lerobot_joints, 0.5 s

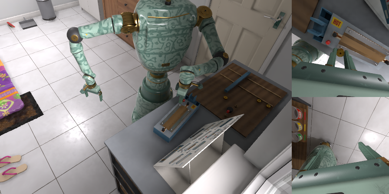R joints -24 85 -50 98 43 -17 88, 103 -524 682, 0 0 -100, -56 -83 0, 110. L joints 70 10 -74 88 106 -123 166, 455 3 913, 0 1 -100, 77 -64 -1, 23. Torso joints 345. Base. Camera 1175 -428 1798, -65 19 -73, 24 97 3
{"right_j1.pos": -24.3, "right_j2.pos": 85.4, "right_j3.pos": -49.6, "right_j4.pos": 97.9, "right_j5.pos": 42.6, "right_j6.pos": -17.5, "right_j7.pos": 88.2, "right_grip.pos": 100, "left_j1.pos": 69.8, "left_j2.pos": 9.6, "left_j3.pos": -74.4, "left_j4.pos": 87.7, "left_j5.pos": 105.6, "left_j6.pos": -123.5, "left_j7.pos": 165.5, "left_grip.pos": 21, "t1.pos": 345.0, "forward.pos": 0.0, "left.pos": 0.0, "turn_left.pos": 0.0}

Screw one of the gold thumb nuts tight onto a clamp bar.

{"right_j1.pos": -24.3, "right_j2.pos": 85.4, "right_j3.pos": -49.6, "right_j4.pos": 97.9, "right_j5.pos": 42.7, "right_j6.pos": -17.4, "right_j7.pos": 88.1, "right_grip.pos": 100, "left_j1.pos": 67.7, "left_j2.pos": 9.1, "left_j3.pos": -74.3, "left_j4.pos": 86.5, "left_j5.pos": 101.9, "left_j6.pos": -121.3, "left_j7.pos": 163.2, "left_grip.pos": 0, "t1.pos": 345.0, "forward.pos": -0.1, "left.pos": 0.2, "turn_left.pos": 0.0}
